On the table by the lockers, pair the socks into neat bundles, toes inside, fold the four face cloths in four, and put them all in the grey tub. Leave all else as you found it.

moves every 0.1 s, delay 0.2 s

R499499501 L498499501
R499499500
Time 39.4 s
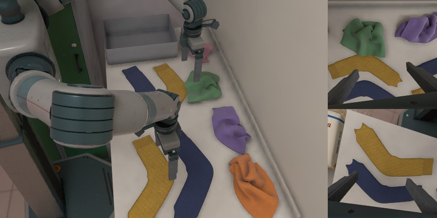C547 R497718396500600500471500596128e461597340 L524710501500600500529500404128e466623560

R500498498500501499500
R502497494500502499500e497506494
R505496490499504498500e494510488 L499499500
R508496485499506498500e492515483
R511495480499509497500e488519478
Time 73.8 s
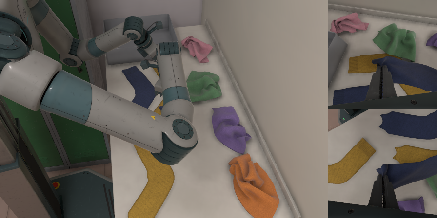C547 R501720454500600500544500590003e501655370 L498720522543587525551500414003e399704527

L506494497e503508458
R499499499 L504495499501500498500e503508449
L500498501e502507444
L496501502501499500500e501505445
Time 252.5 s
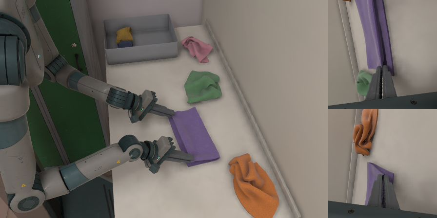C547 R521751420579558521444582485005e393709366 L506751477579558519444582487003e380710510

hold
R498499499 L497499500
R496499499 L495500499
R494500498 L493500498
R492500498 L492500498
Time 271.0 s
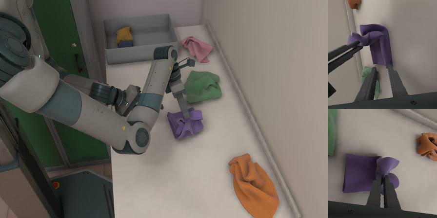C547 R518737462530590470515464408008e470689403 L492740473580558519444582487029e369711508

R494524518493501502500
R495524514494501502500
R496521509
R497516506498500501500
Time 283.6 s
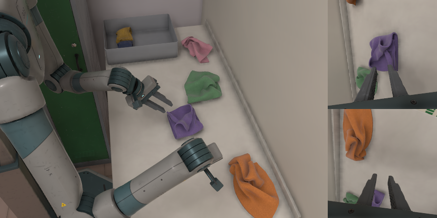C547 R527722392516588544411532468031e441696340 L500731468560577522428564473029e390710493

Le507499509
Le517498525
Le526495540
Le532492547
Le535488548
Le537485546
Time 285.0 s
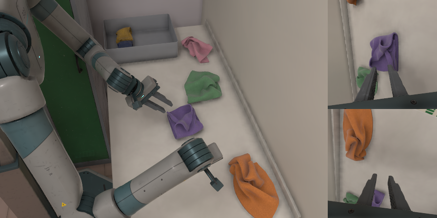C547 R527722392516588544411532468031e441696340 L500731468561576522429565474029e418697526

Le540465520
Le540463517
Le540461513
Le539460510
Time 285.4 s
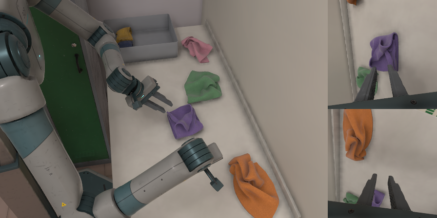C547 R527722393516588544411532468031e441696340 L500731468561576522429565474029e432687533

Le539459506
Le538457503
Le538456500
L499499501e535456497
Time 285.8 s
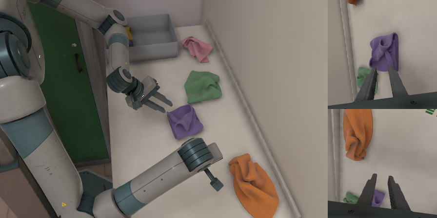C547 R527722393516588544411532468031e441696340 L500731468561576522429565474029e445674537

L501499499497498503500e526467496
L504499496494495505500
L507499492490491507500
L511499488487488508500
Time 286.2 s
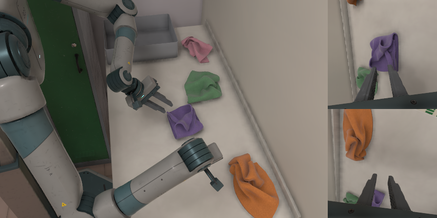C547 R527722392516588544411532468031e441696340 L500731468560577522428564472029e457659536

L513498486485486509500
L514499485484484509500
L513498486485484508500
L513498486486484507500
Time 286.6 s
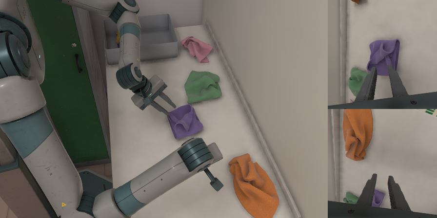C547 R527722393516588544411532468031e441696340 L504731465551584519427553457029e457660535

L513498488486484506500
L513499489487483505500
L512499490488483504500
L512499490489482502500
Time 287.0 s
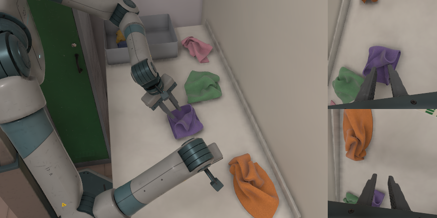C547 R527722392516588544411532468031e441696340 L509730459538592512434536434029e457662531

L511499491491482501500e501505488
L511499493492482500500
L510500494493482499500
L510500494494481499500
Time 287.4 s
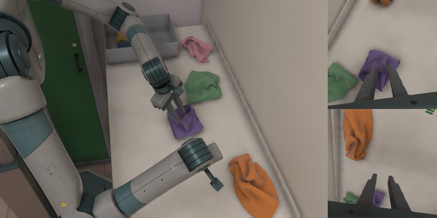C547 R527722393516588544411532468031e441696340 L512731456533594508447526419029e456664528

L509502494495481500500
L510503495495480500500e505501482
L509504495496480501500e506499481
L510504496497479501500e506500479
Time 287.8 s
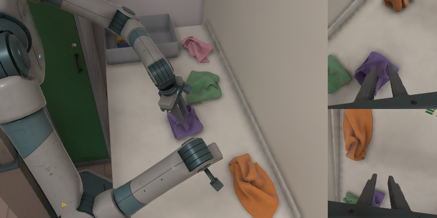C547 R527722393516588544411532468031e441696340 L516731454531595508465520408029e456666524

L509505496497479501500e504503476
L508506496498479502500e504503474
L508506497499478502500
L508507497499478502500
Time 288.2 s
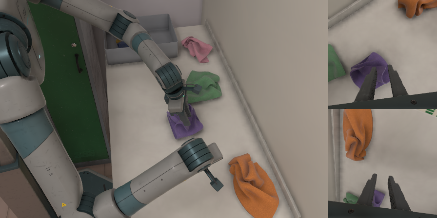C547 R527722392516588544411532468031e441696340 L520733452527596512488515402029e458667517

L507508498500477502500
L507509499500477502500
L506508499501478502500
L505507500501480501500
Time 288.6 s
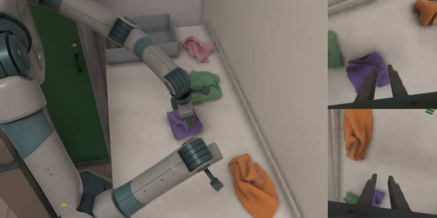C547 R527722392516588544411532468031e441696340 L523735451521596517513514402029e458668508

L504505500502484501500
L503504501501488501500
L501502500501493500500
hold
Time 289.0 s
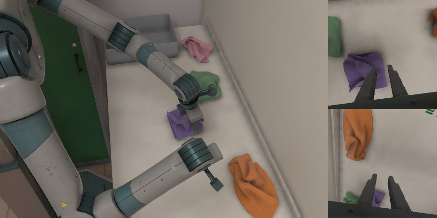C547 R527722392516588544411532468031e441696340 L525739450513596523537517408029e459667497

hold
hold
L501509502
L503520505500500500507
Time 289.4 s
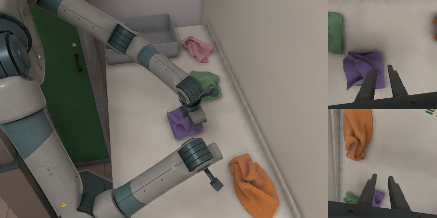C547 R527722393516588544411532468031e441696340 L526739450512596524541517410029e459667496

L501529510
L498531514500500500508
L496527516
L495520516
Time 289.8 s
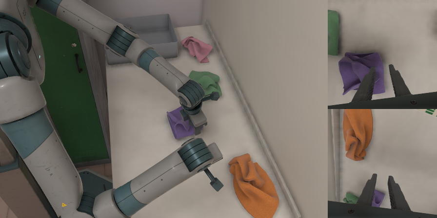C547 R527722392516588544411532468031e441696340 L527747452512596524541518410044e458669495

L496512511
hold
hold
hold
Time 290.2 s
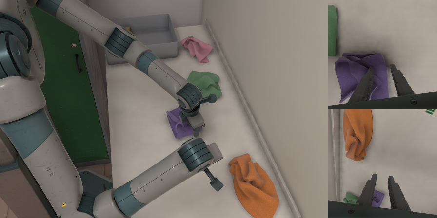C547 R527722393516588544411532468031e441696340 L526753456512596524541517410044e456671497

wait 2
L500496500e504494501
L501493500e505494501
L504494502e505494499
L505498504e503496497
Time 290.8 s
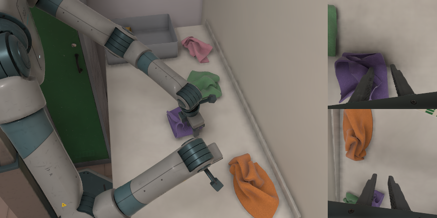C547 R527722392516588544411532468031e441696340 L526752456512596524541517410044e457670497

L504502504e501497495
L501504503
L499504502
hold
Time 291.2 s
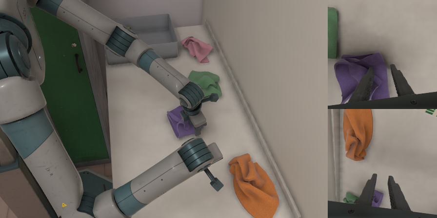C547 R527722393516588544411532468031e441696340 L528752457512596524541517410044e457670497

hold
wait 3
L499501501
hold
L498501501499500500492
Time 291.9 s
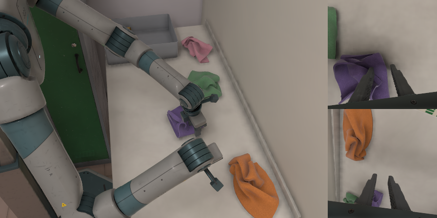C547 R527722392516588544411532468031e441696340 L528753457512596524541518410044e457670496

L498501503
L497501505500500499488
L497501506500500499500
L496501506500500500493
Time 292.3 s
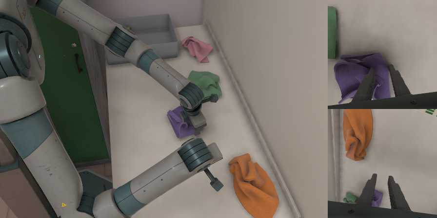C547 R527722393516588544411532468031e441696340 L527753458512596524541517410028e457670497

L496501507
L495501507500500500492
L495501507
L495502507500500500493
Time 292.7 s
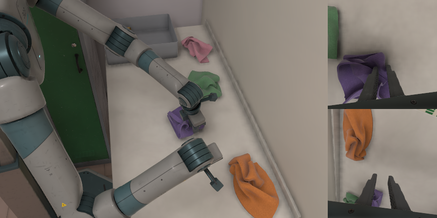C547 R527722392516588544411532468031e441696340 L527753459512596524541517410014e457670498

L495502507500500500493
L495502507
L496502506
hold
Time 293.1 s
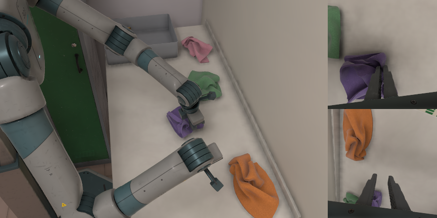C547 R527722392516588544411532468031e441696340 L526753461512596524540517410006e456671501

hold
L498501502
hold
L498502502
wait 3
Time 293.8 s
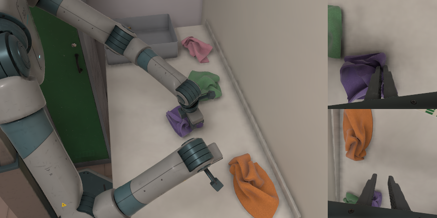C547 R527722392516588544411532468031e441696340 L526753462512596524540517410006e456672502

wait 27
L497492504
L495480506499500500500
L493464510
L490451512498500499500
L487443516497501497500
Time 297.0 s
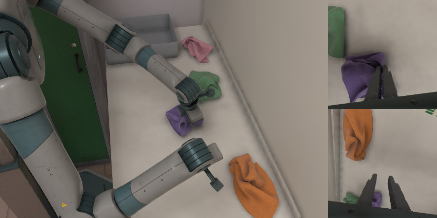C547 R527722392516588544411532468031e441696340 L525750463512596524540517410005e456672504

R498499500 L485440518495501495500e496492547
L484439517494502494500e495491547
L485439515494502494500e496489541
L486443510494502494500e497489532
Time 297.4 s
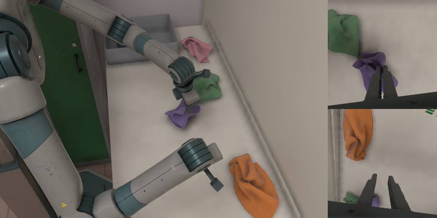C547 R527722392516588544411532468031e441696340 L521729468518597519540510409005e455669521

L489448507495502495500
L491458504496501496500
L493469503497501497500e504487515
L496481501
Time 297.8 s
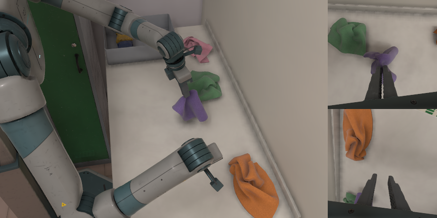C547 R527722392516588544411532468031e441696340 L518714471524596512538503408005e454667529

hold
hold
L498498501
hold
